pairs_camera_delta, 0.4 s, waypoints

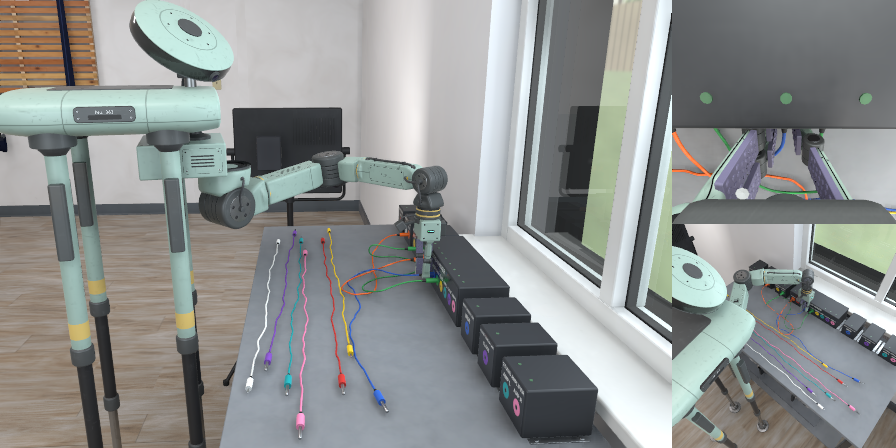R 238 123 1494, 0 96 28, 7 28 -96, 15. Base. Camera 597, 0 -96 -29

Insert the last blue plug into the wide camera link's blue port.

position x=-3 y=-7 z=-3 rotation rx=+0.0 ry=+0.0 rz=-0.2 grip=+8 | base forward=+0 left=+0 turn_left=+0.0
